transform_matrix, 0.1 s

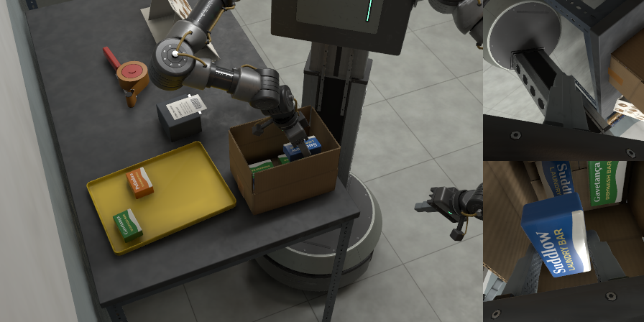R 309 -33 168, -16 35 -92, -80 -60 -9, 50. L 367 319 83, -27 -64 -72, 7 -76 65, 0. Base. Camera 1387 128 1397, -61 -19 -77, -28 96 -2
right matrix: 0.583 -0.797 -0.155 0.309 -0.722 -0.596 0.352 -0.033 -0.373 -0.093 -0.923 0.168; gripper: 0.050
left matrix: 0.962 0.066 -0.266 0.367 -0.124 -0.761 -0.637 0.319 -0.244 0.646 -0.723 0.083; gripper: 0.000
base: 0.000 0.000 0.000

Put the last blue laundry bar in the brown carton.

right matrix: 0.594 -0.797 -0.110 0.311 -0.715 -0.585 0.382 -0.030 -0.369 -0.148 -0.918 0.110; gripper: 0.042
left matrix: 0.962 0.065 -0.266 0.367 -0.124 -0.760 -0.637 0.319 -0.244 0.646 -0.723 0.083
